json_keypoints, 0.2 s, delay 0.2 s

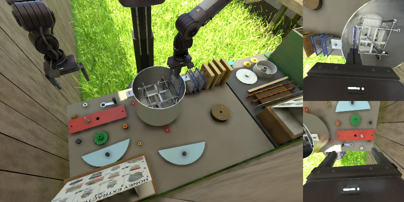R 487 -367 430, 0 0 -100, 23 -97 0, 110. L 419 129 311, 0 -1 -100, 17 -99 1, 2. Base. Camera 957 -88 945, -52 7 -85, 16 99 -1
{"right": {"points": [486.8, -366.4, 549.8, 471.7, -303.3, 429.8, 501.4, -429.8, 429.8]}, "left": {"points": [418.6, 129.9, 430.6, 420.6, 118.4, 310.6, 416.9, 140.1, 310.5]}, "base": [0.0, 0.0, 0.000]}

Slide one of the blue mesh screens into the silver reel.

{"right": {"points": [486.9, -366.7, 549.7, 471.8, -303.5, 429.7, 501.5, -430.1, 429.7]}, "left": {"points": [418.1, 129.7, 420.5, 420.1, 119.1, 300.6, 416.6, 138.8, 300.4]}, "base": [0.1, 0.0, 0.000]}
